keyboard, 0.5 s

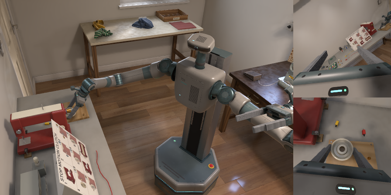R -510 1109 1318, -57 80 -18, -30 0 95, 90. L 412 636 713, -96 22 -18, -8 40 91, 128. Base. Camera 1149, 2 59 81, 100 -3 0

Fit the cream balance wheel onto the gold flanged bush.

R> d14 r56 s14 i3 q8 j8 x10
